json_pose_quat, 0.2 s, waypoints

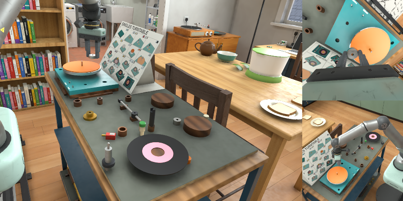R 482 375 962, 0 0 -100, -64 77 0, 35. Base. Camera 155 -609 1249, 51 74 -44, 85 -53 8
{"arm": {"position": [0.482, 0.375, 0.962], "rotation": [0.001, 0.342, -0.940, 0.001], "gripper": 0.035}, "base": [0.000, 0.000, 0.000]}

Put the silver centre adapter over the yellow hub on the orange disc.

{"arm": {"position": [0.458, 0.425, 0.961], "rotation": [0.000, 0.342, -0.940, 0.000], "gripper": 0.026}}
